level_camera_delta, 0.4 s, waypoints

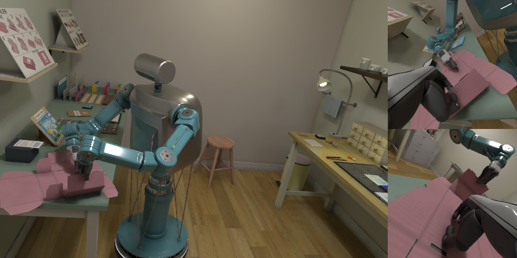R -431 769 1255, 9 98 -17, 48 -19 -85, 10, tips 17 30 105, 17 65 107, 6 43 74. L -345 669 1067, -2 100 2, 56 3 -83, 0, tips 17 -37 106, 19 -51 108, 6 -45 63. Base. Camera 1570, 5 34 94, 99 -16 0

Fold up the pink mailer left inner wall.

R500506500499500499502t500498502i500499500m500500500 L471486540488501492500t503483489i505518484m500500500 B500500500
